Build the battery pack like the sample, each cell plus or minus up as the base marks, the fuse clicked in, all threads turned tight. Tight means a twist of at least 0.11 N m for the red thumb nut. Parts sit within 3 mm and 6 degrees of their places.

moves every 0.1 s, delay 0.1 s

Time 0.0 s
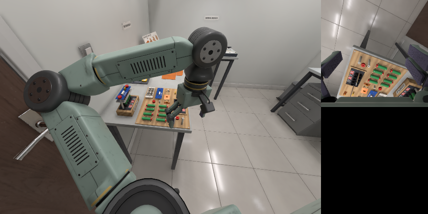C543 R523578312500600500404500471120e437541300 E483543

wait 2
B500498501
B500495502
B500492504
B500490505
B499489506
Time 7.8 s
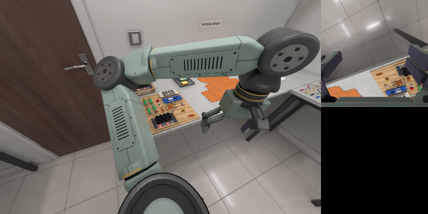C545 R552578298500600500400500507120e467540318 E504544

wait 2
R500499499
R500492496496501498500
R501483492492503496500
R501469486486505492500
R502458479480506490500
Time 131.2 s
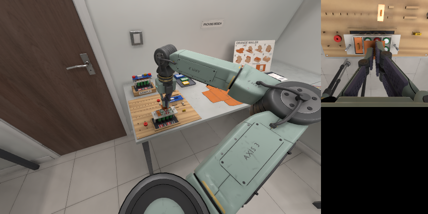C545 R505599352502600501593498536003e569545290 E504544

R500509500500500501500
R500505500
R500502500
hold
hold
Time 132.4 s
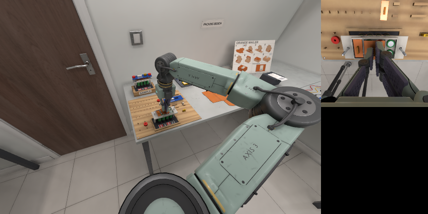C545 R504606352500600500593500536003e571548291 E504544

R500504500
R500503500
R500502500
hold
hold
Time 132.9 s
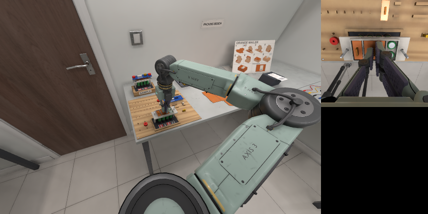C545 R504607352500600500593500536003e571548291 E504544

R501501500500501500510
R501501500500501500506
hold
R500501500
hold
hold
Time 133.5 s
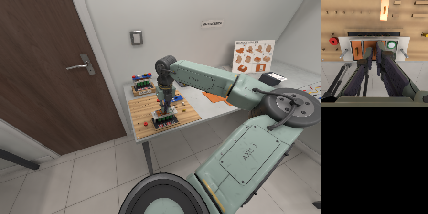C545 R504607352500600500594500535011e571548291 E504544

R500495500
R500488501e499499501
R500485508
R499488520500501500500
R498497533500502500503
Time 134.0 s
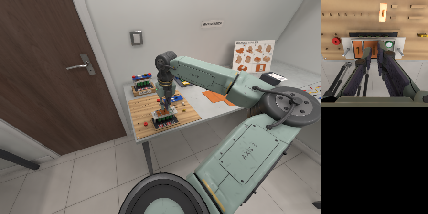C545 R504602356500600500594500535012e569548293 E504544

R498508543500503500503
R499521540500503500503
R499533527501501500495
R499534514
R500526505
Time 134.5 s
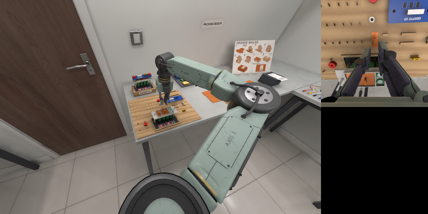C545 R503612371500600499595500532014e563552303 E504544

R500515501
R500508500
R500504500
R500501500500501500500
hold
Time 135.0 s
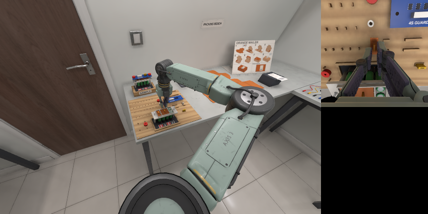C545 R503618372500600500595500532010e563556304 E504544

hold
hold
R500507500
R500513499500499500500
R500514499
R500512500
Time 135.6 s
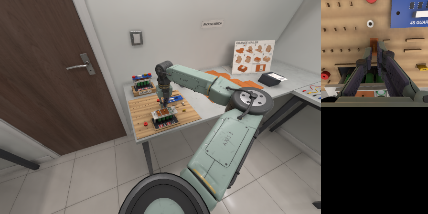C545 R503621372500600500595500531010e563557304 E504544

R500507500
R500504500
hold
R500501500
R500500500500500500490
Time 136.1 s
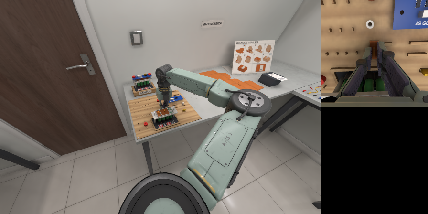C545 R503624372500600500595500532010e563559305 E504544

hold
hold
hold
hold
hold
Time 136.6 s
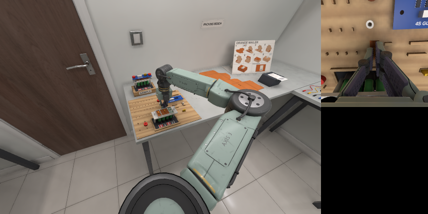C545 R503625372500600500595500532003e563559305 E504544

R500499500
R500493500
R500485500
R500472499
R502463497
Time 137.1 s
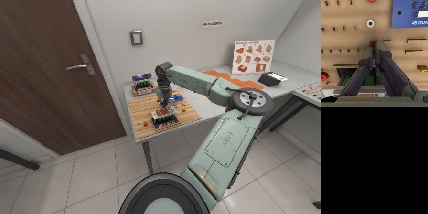C545 R503618372500600500595500532003e563556304 E504544

R505459490
R509460483500499500500
R514467473500498500500
R518476466499497500500
R517491469499497500500
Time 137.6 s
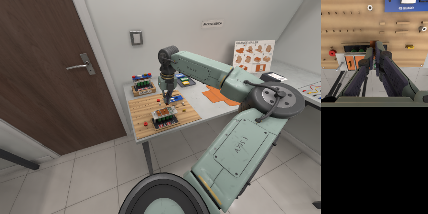C545 R509600361500600501594500534003e569547293 E504544

R513503477
R506511488499499500500
R502512496
R501510499
R500505500
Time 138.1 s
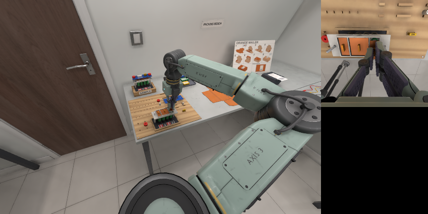C545 R513603355500600500593500536003e573548287 E504544

R500502500
hold
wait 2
R500501500
R500502500
R500503501
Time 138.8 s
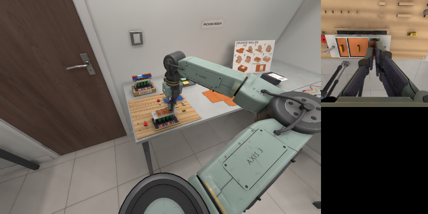C545 R513604355500600500593500536003e573549287 E504544

R500504501
R500505500
R500506500
R501505500
R500504500
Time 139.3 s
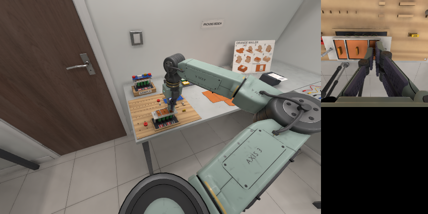C545 R513607355500600500593500536003e573550288 E504544

R500503500
hold
hold
R500500500
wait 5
R500500500500500500510
R500500500500500500506
hold
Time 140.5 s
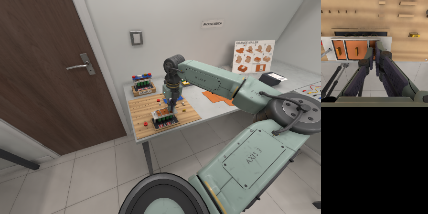C545 R513607355500600500593500536005e573550288 E504544

hold
R500496500
R500488500
R499478502
R496472507
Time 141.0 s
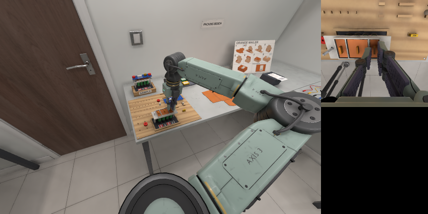C545 R513604355500600500593500536012e573549287 E504544

R491480516500500500509
R486500527
R482519535
R480529539
R480532539
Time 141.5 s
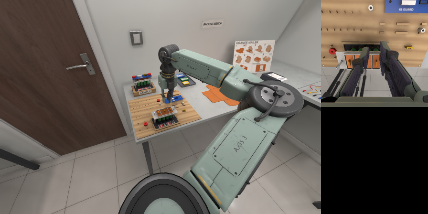C545 R506602367500600500593500536021e566547297 E504544

R480532537
R484527531
R489519522
R493511512
R497506506
